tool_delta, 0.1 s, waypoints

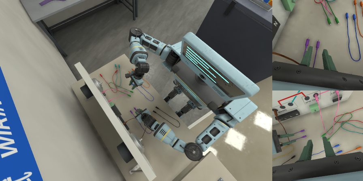R -41 880 392, -36 91 -22, -53 0 85, 30. L 8 1048 230, -39 76 51, 79 0 61, 30. Base. Camera 1133, -1 93 37, 100 1 0

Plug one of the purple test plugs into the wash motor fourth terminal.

R501500500499500500500 L506501531500500500501 B500500500
